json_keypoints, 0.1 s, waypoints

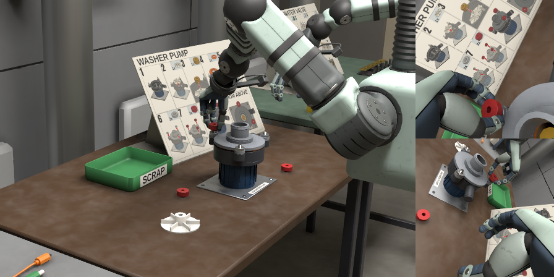R 424 -246 175, -1 0 -100, 47 88 0, 53, tips 13 6 105, 20 72 106, 6 72 105, -9 34 55. L 500 8 140, -1 0 -100, -88 47 1, 22, tips 13 -22 104, 20 -56 105, 5 -57 106, -8 -35 48. Base. Camera -331 1405 643, 49 -81 -32, -85 -53 3
{"right": {"points": [425.8, -245.8, 294.8, 406.9, -278.1, 175.0, 441.5, -213.2, 174.6], "thumb": [12.6, 6.1, 104.7], "index": [19.9, 72.2, 105.8], "middle": [5.6, 72.3, 105.1], "ring": [-8.9, 33.9, 54.9]}, "left": {"points": [501.4, 8.9, 259.7, 481.5, 18.2, 139.9, 518.3, -1.4, 139.5], "thumb": [13.4, -22.4, 104.3], "index": [19.9, -56.0, 104.9], "middle": [5.0, -57.2, 105.5], "ring": [-8.2, -35.1, 47.6]}, "base": [0.0, 0.0, 0.000]}

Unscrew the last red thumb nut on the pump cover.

{"right": {"points": [425.8, -246.0, 294.6, 406.9, -278.8, 174.9, 441.5, -213.5, 174.4], "thumb": [12.7, 5.5, 104.7], "index": [19.9, 71.5, 105.8], "middle": [5.5, 71.5, 105.1], "ring": [-8.9, 33.8, 55.0]}, "left": {"points": [501.9, 9.6, 259.4, 488.1, 5.5, 139.5, 513.9, 12.5, 139.3], "thumb": [14.1, -36.8, 100.5], "index": [19.0, -50.8, 104.2], "middle": [4.7, -48.6, 102.5], "ring": [-8.1, -34.7, 47.9]}, "base": [0.3, -0.2, 0.001]}
